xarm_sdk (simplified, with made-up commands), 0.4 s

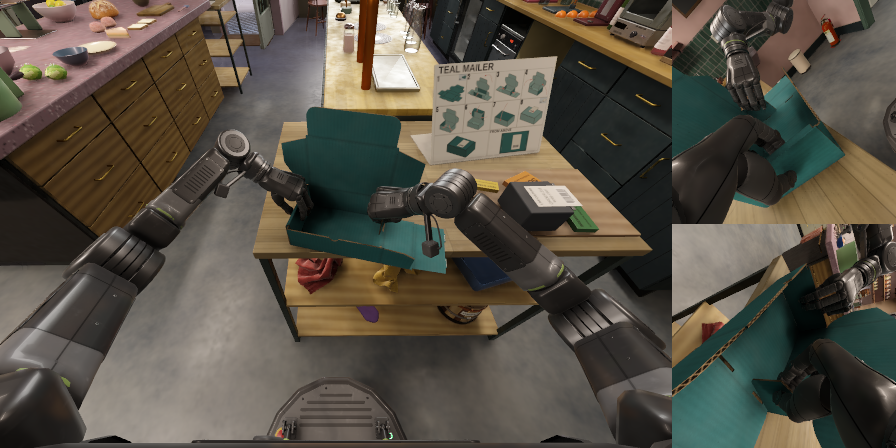R 512 -121 903, 45 -10 -89, 19 98 -2, 0, tips 15 38 124, 20 51 125, 4 49 123, -12 47 119, -27 49 109. L 530 97 900, 0 -22 -98, 26 94 -21, 7, tips 15 -33 123, 23 -55 124, 7 -55 125, -10 -43 58, -22 -41 53. Base. Head 0 49. Camera 84 0 1399, 64 0 -77, 0 -100 0
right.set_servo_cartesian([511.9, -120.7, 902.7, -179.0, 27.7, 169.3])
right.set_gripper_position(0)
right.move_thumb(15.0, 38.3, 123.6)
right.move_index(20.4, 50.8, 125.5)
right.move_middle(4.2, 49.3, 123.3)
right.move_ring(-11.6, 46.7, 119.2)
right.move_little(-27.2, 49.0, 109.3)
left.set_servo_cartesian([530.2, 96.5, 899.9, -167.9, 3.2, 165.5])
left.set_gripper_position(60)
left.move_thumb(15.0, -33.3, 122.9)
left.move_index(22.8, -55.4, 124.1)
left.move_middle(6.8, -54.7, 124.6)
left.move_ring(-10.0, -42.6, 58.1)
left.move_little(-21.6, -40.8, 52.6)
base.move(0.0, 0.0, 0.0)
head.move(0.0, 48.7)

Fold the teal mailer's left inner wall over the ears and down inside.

right.set_servo_cartesian([511.9, -119.9, 902.6, -179.0, 27.7, 169.5])
right.move_thumb(14.9, 70.8, 107.3)
right.move_index(18.6, 25.8, 111.0)
right.move_middle(4.5, 43.1, 119.5)
right.move_ring(-11.0, 43.2, 117.1)
right.move_little(-27.9, 49.7, 109.3)
left.set_servo_cartesian([531.0, 95.6, 902.6, -167.0, 3.2, 165.9])
left.set_gripper_position(5)
left.move_thumb(19.2, -63.5, 109.8)
left.move_index(20.4, -43.3, 119.2)
left.move_middle(5.1, -36.6, 113.7)
left.move_ring(-10.0, -42.7, 57.9)
left.move_little(-21.6, -41.8, 51.6)
base.move(-0.1, -0.2, 0.0)
head.move(0.1, 48.6)
